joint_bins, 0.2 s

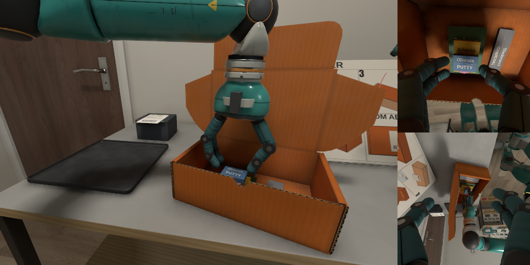R joints 92 84 -53 90 124 -88 -148, 506 -267 271, -1 50 -87, -100 -1 1, 96, tips 0 -58 146, 12 54 147, -12 55 147. L joints 98 32 -72 88 -98 91 -30, 487 0 70, 1 3 -100, -28 -96 -3, 48, tips 0 34 145, 12 -31 147, -12 -31 146. Torso joints 430. Base. Head 10 19. Camera 195 16 227, 93 16 -32, 17 -99 0

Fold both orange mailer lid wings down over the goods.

128 128 128 128 128 128 128 161 128 132 128 128 122 128 128 122 128 134 136 137 132 140 136 140 114 128 129 128 128 126 128 128 126 128 128 128 128 128 128 128
